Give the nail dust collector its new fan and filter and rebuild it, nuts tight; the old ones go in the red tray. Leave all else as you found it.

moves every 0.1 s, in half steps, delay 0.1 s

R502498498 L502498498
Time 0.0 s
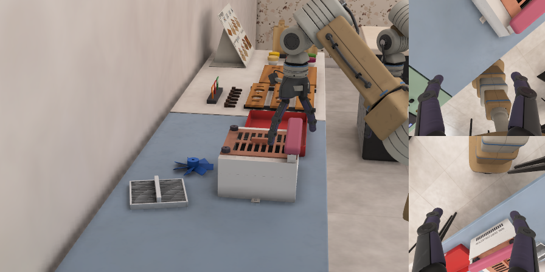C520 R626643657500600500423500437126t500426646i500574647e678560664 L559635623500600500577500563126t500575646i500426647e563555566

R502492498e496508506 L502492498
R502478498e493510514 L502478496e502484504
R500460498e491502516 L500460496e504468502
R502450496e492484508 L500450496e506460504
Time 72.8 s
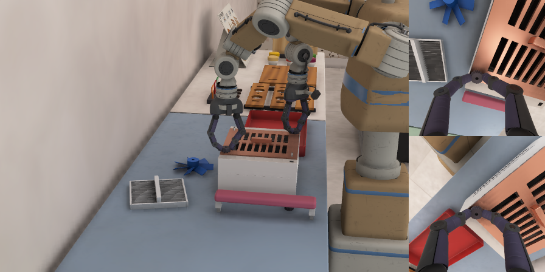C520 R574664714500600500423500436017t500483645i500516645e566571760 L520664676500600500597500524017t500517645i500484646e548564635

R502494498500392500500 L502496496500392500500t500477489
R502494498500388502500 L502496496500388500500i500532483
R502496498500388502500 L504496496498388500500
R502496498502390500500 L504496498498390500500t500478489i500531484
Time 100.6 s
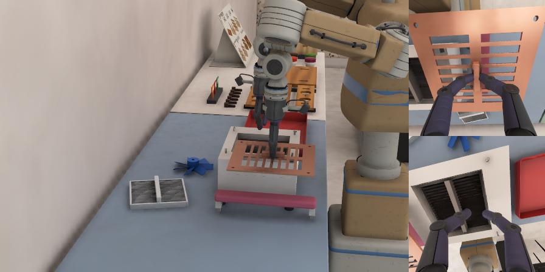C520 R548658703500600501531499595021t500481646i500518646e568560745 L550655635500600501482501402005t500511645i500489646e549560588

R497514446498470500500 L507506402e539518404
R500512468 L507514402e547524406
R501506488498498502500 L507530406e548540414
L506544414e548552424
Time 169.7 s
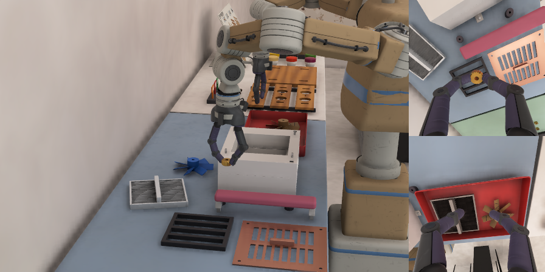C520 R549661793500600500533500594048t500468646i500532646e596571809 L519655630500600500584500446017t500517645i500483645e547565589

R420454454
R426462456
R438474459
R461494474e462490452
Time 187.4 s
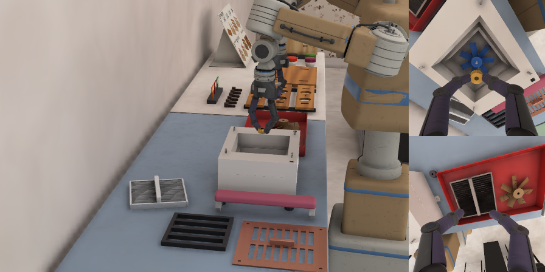C520 R565656773500600500542500591048t500467646i500532646e602565805 L547659695500600500566500425017t500516645i500483645e544570646

L502570496502492500500
L500568498502492502500
L500552496
L502530498500498500500
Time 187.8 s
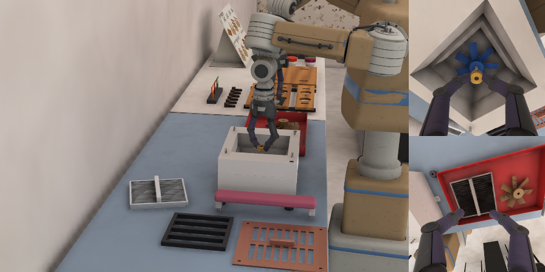C520 R565656773500600500542500591048t500467646i500532646e602565805 L547674695500600500570500429017t500516645i500483645e544580647

L502512498
hold
hold
hold
hold
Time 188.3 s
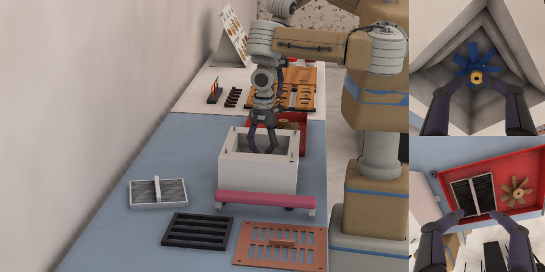C520 R565656773500600500542500591048t500467646i500532646e602565805 L547677695500600500570500429017t500516645i500483645e544582648

hold
L502498496500490500500
L502500498500482500500
L500502498500478500500
L500504498502480502500e500504504
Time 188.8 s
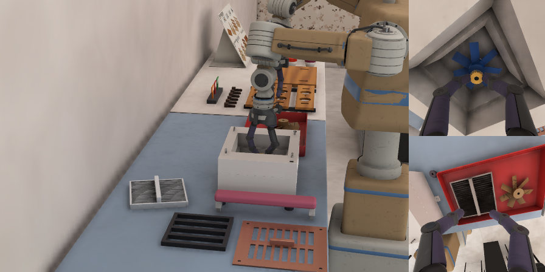C520 R565656773500600500542500591048t500467646i500532646e602565805 L547678695500600500578499437017t500516645i500483645e544583647

L502506498502488502500
L502504498500496500500
L502504496
L502504496
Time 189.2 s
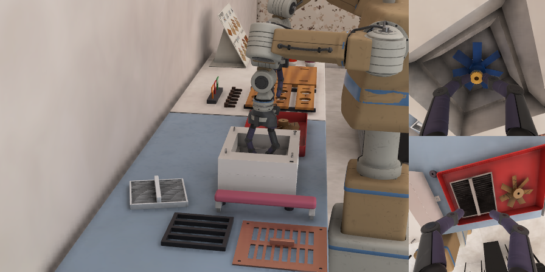C520 R565656773500600500542500591048t500467646i500532646e602565805 L547679695500600500581500442017t500516645i500483645e544584648

hold
hold
hold
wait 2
L502498498500546500500
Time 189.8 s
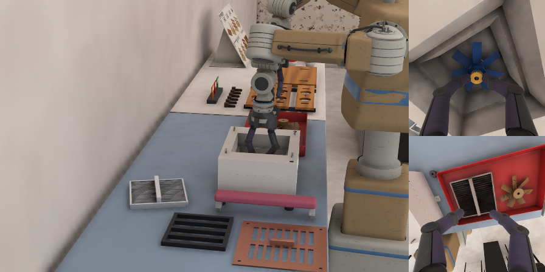C520 R565656773500600500542500591048t500467646i500532646e602564805 L547680695500600500581500441017t500516645i500483645e544584648

L502498498500594500500
L502496498500608500500e507474512
L502496498500610500500
L502496498500612500500
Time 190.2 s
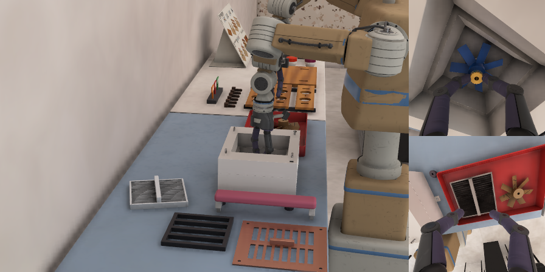C520 R565656773500600500542500591048t500467646i500532646e602565805 L547680695500600500519500402017t500516645i500483645e545579650

L502496498500612500500
L502496498500612500500e502494504
L502496498500612500500e498502500
L502496498500610500500e498502500
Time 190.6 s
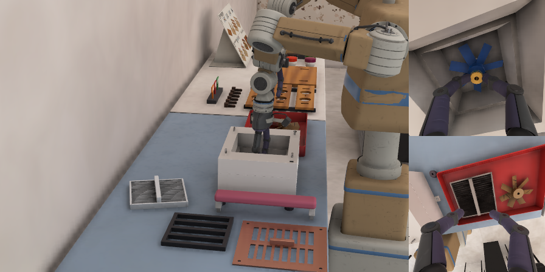C520 R565656773500600500542500591048t500467646i500532646e602564805 L547680695500600500439500421017t500517645i500483645e546577651

L502496498500610500500e498502500
L502496498500610500500
L502496498500610500500e500498502
L502496498500610500500e498510498
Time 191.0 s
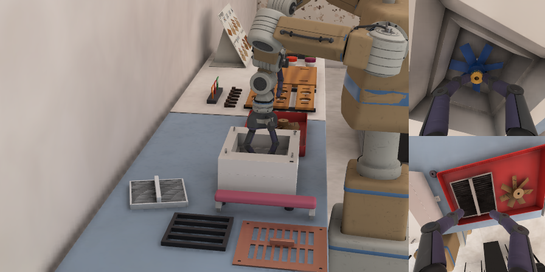C520 R565656773500600500542500591048t500467646i500532646e602564805 L547680695500600500400500492017t500517645i500483645e546577651

L502496498500610500500
L502496498500612500500e502496504
L502496498500612500500e498504500
L502496496500612500500e496504498
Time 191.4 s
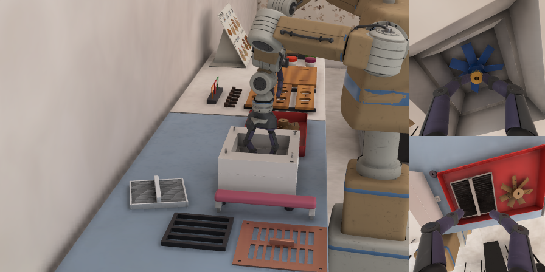C520 R565656773500600500542500591048t500467646i500532646e602565805 L547680695500600500428500569017t500516645i500483645e546577651

L502496496500610500500e498500500
L502496496500614500500e498500500
L502496496500610500500e498502500
L502496496500610500500e500498502
